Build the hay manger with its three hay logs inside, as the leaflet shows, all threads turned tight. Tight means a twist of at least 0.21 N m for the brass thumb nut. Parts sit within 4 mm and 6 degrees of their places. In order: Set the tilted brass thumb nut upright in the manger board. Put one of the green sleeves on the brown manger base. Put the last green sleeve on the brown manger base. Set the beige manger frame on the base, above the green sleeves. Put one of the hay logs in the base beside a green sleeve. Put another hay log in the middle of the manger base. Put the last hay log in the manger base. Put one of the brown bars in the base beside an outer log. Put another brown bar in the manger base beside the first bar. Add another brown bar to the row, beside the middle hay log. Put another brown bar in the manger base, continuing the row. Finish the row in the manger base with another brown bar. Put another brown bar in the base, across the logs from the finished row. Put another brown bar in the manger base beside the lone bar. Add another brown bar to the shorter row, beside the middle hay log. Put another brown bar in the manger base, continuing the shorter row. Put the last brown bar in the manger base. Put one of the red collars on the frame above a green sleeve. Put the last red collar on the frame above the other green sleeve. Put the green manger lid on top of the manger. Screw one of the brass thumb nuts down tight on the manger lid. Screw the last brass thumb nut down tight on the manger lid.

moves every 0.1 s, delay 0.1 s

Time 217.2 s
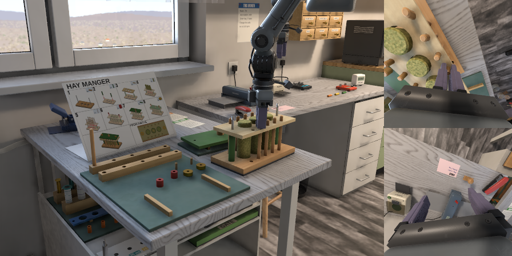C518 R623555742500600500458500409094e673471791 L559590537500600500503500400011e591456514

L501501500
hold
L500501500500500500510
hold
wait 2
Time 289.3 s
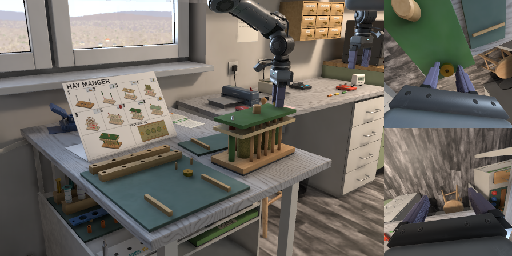C518 R683555642500600500418500442094e751471660 L581580574500600500484500599041e524484537

L500500501500446500500
L500500500500445500500e501506496
L500500500500447500500
L500500501500454500500e500502499
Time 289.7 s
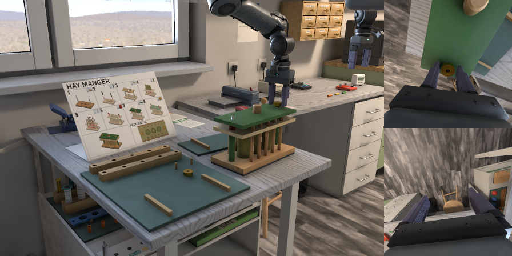C518 R683555642500600500418500442094e751471660 L581580575500600500423500563041e525486535

L500500500500465500500e498493505
L500500500501481500500
L500500500500494500500
hold
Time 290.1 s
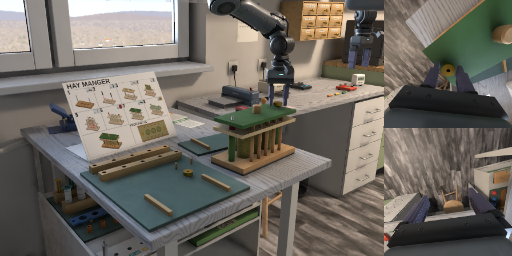C518 R683555642500600500418500442094e751471660 L581580575500600500400500506041e524485536

L500500501500500500476
hold
hold
hold
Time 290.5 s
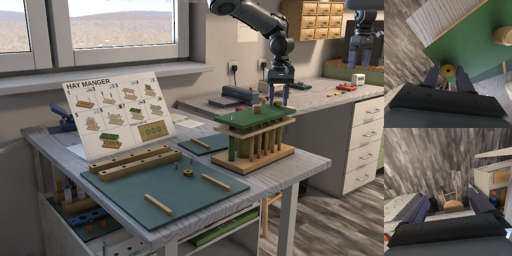C518 R683555642500600500418500442094e751471660 L581580575500600500400500505037e525485536

hold
hold
L500500499500502500500
L500500499500513500500
L500500499500526500500
